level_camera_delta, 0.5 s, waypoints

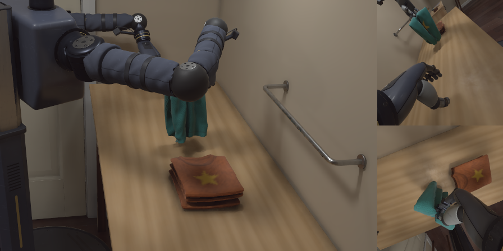R 56 614 1492, -54 61 58, 41 79 -44, 0, tips 12 37 125, 22 49 125, 6 51 125, -13 47 121, -27 49 110. L -117 755 1881, 5 100 -8, -47 9 88, 60, tips 15 -9 124, 21 -84 125, 4 -84 125, -12 -85 122, -28 -87 109. Camera 864, 3 46 89, 100 -7 0

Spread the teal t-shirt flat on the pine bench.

R505498474499537500500t510546472i496474485m499487492r500501501l500500500 L500500500500500500499t500500500i500500500m500500500r500500500l501500500
